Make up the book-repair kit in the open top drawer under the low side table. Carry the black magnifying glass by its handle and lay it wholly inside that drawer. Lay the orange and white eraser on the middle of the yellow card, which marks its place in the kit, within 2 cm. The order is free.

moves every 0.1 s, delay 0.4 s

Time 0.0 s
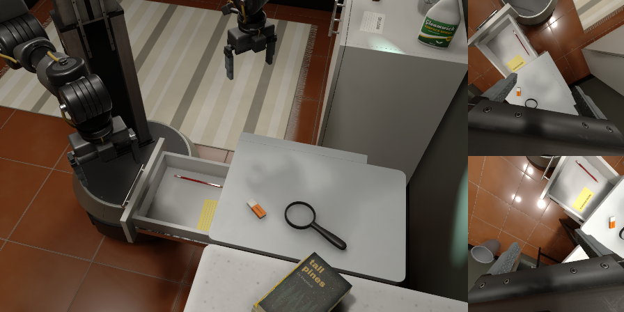C551 R432694395500600500586500551110e381649453 L510689477500600500586500551110e543597521

hold
R500501500 L500501500
R500505500e500505500 L500505500e500505500
R500510500e500511500 L500510500e500511500
R500516500e500517500 L500516500e500516500
R500520500e500520500 L500520500e500520500
R500524500e500522500 L500524500e499524500
R500526500e500522501 L499526500e499525500
R500526500e500522501 L499526500e499524500
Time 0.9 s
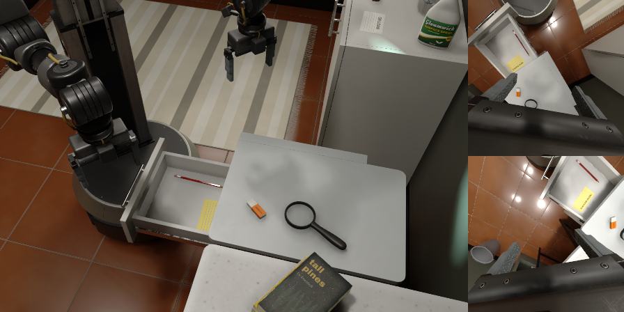C551 R432696395500600500586500551110e381651453 L510692477500600500586500551110e543599521

R500523500e500522500 L500523500e500522500
R500521500e499522500 L500521500e500522500
R499521500e500522500 L500521500e500522500
R499521500e500522500 L500522501e500522500
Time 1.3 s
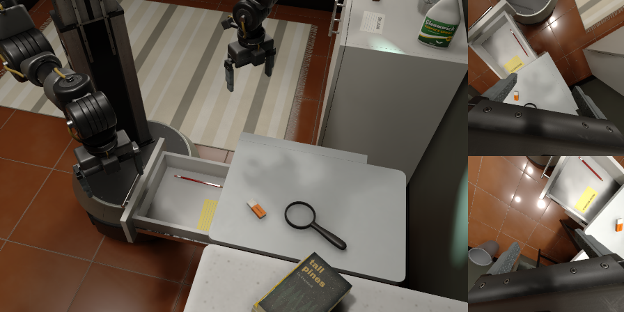C551 R432705395500600500586500551110e381660454 L510701477500600500586500551110e543608521

R500522500e500522500 L500522500e500522500
R500521500e500522500 L500521500e500521500
R500522500e500522500 L500521500e500522500
R500522500e500522500 L500522500e500522500
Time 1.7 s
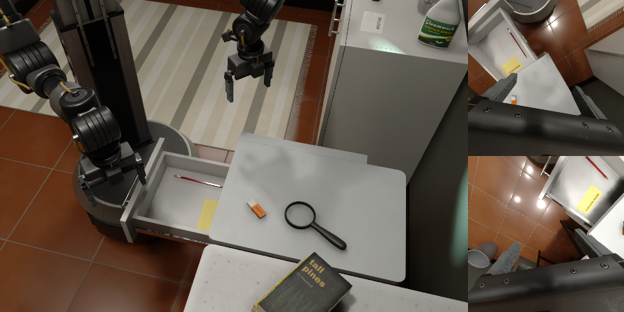C551 R432715395500600500586500551110e381669454 L510711477500600500586500550110e543617521

R500521500e500522500 L500521500e500522500
R500521500e500522500 L500522500e500522500
R500522500e500522500 L500522500e500522500
R500522500e500521500 L500521500e500521500
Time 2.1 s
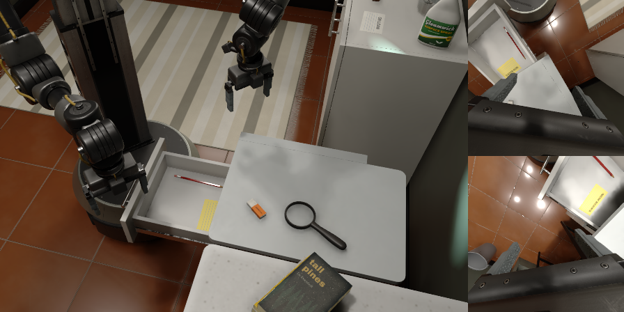C551 R432724395500600500586500551110e381678454 L510720477500600500586500551110e543626521

R500521500e500521500 L500520500e500521500
R500521500e500521500 L499521500e500521500
R500521500e500522500 L499522500e500522500
R500520500e500522500 L500521500e500521500
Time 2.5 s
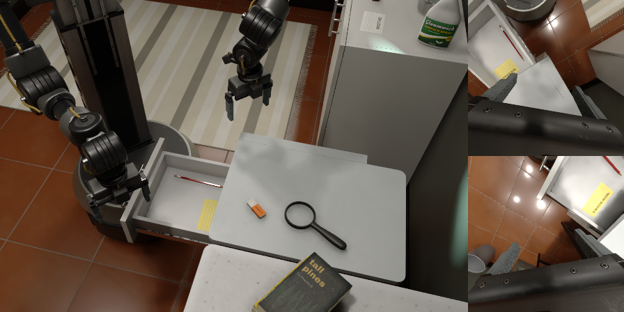C551 R432733395500600500586500551110e381687454 L510729477500600500586500551110e543635521

R500521500e500522500 L500521500e500522500
R500520500e500522500 L500520500e501520500
R500516500e500522499 L500516500e501518500
R500511500e500517499 L500511500e501514500
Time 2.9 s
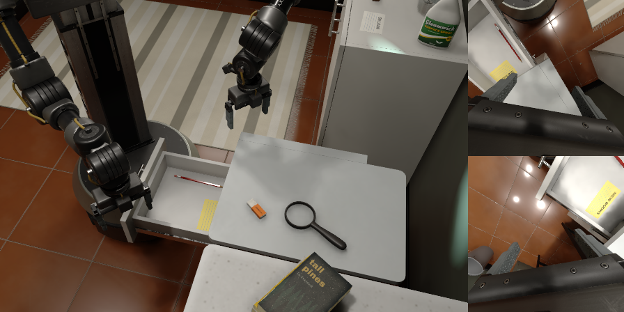C551 R432742395500600500586500551110e381696454 L510738477500600500586500551110e543644521

R499506500 L500505500
hold
hold
hold
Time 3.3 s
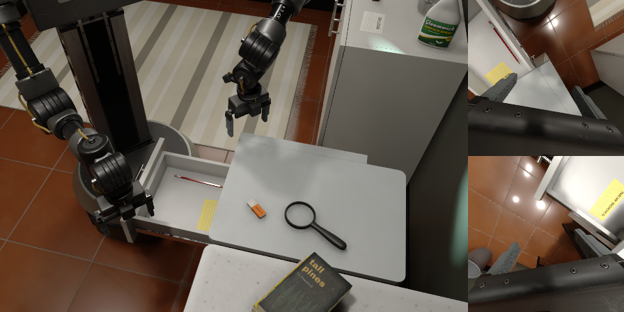C551 R432750395500600500586500551110e381705454 L510746477500600500586500551110e543652521

hold
hold
hold
hold
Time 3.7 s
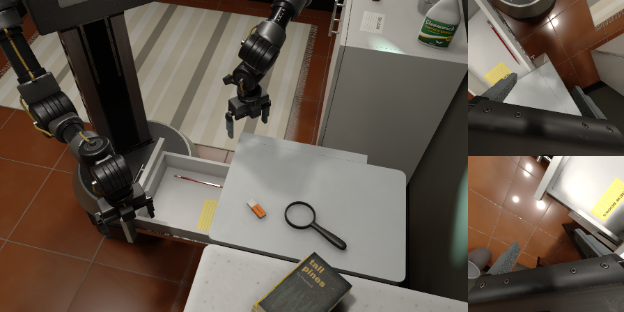C551 R431751395500600500586500551110e381707454 L510747477500600500586500551110e543654521

Re503500503
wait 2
R493500496 L500500500500511500500
R482500489e496501498 L500500500500528500500
R468500481 L499500500500543500500
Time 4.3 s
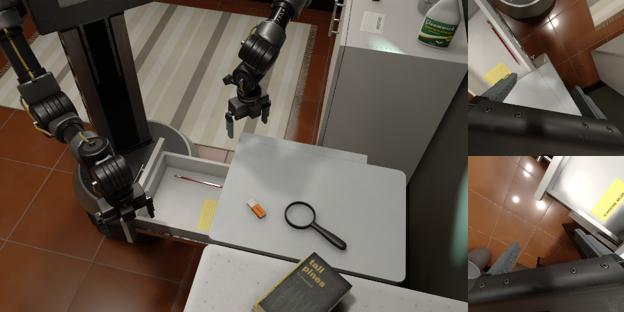C551 R432751395500600500586500551110e382707454 L510747477500600500586500551110e543654521

R457500475 L499500500500552500500
R452500472 L500500500500556500500e501491496
R451500471 L500500500500558500500
R457500474e487497486 L500500500500558500500
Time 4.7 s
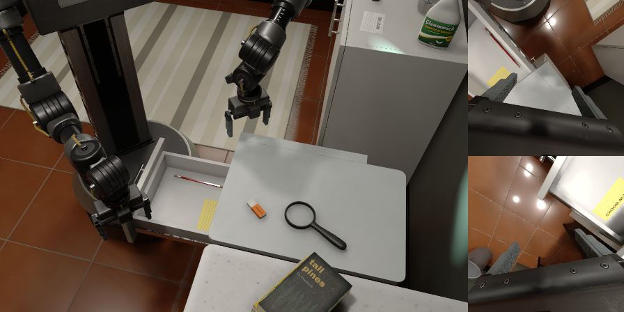C551 R428751393500600500586500551110e381707454 L510747477500600500594500535110e543654521

R467500480e492496488 L500500501500557500500
R480500488e495497492 L501500500500557500500
R491500495 L500500500500558500496
L500500495499545498500
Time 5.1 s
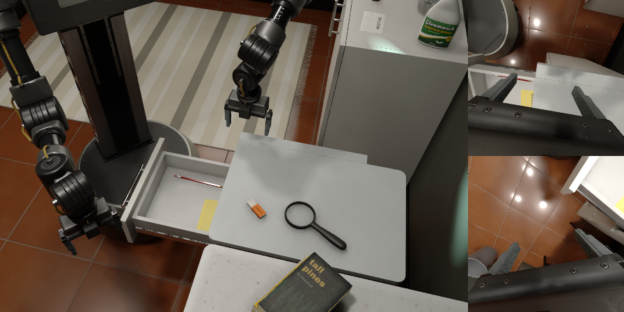C551 R410751383500600500586500551110e374708450 L510747477500600500591500459110e543651519

L501500488498527496488
R500500500 L502499477497516494500
L503499469497514492492e486495474
L503499465496515490500e484493471
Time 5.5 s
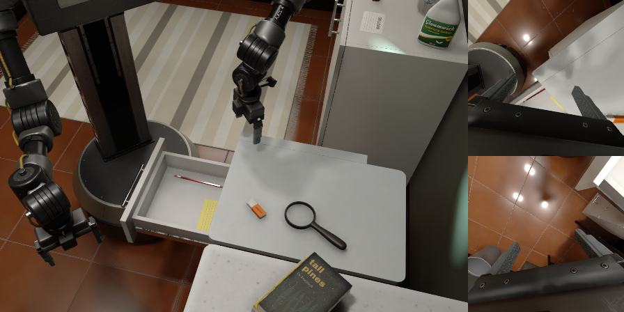C551 R400751377500600500586500551110e372707447 L510747477500600500532500405110e543648518

L503499464496516490493e483496473
L504499464496516490500e483500476
L504498463495516489492e483498477
L503498463495516489500
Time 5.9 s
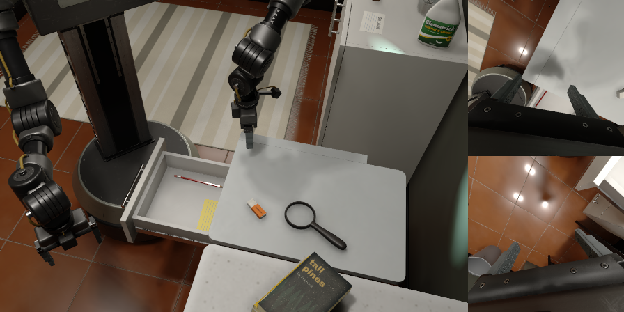C551 R400751377500600500586500551110e372706447 L511747466509600495498495400090e538645508

L503498463495516490492
L502498463495516490500
L503499464496517490493
L502499463496517490500
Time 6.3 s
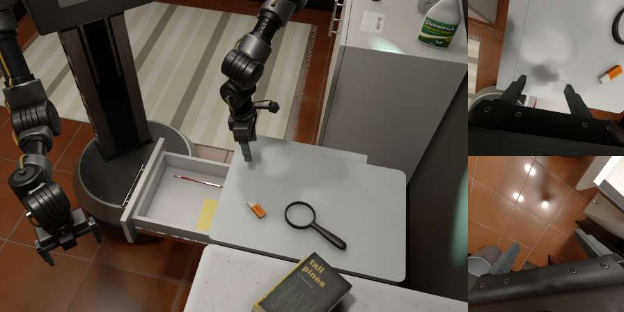C551 R400751377500600500586500551110e372707447 L512747453519597487477492403075e533645500

L502498463495516490493
L502499464495516490500
L502500464495516490496
L502504466495517490500
